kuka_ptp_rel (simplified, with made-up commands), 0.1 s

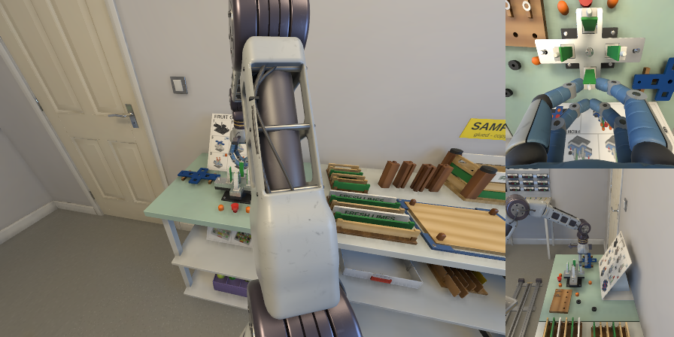R joints 42 29 91 0 59 -69, 744 -395 140, 0 0 -100, 89 45 0, 13, tips 18 -14 146, 18 15 146, -18 5 146, -18 -6 146. Torso joints 315. Base. Head -52 31. Camera 295 119 511, 52 -68 -51, -79 -61 0

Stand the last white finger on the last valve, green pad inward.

PTP_REL {A1 0.00, A2 0.11, A3 0.09, A4 0.00, A5 -0.20, A6 0.00}
GRIP(0.2)
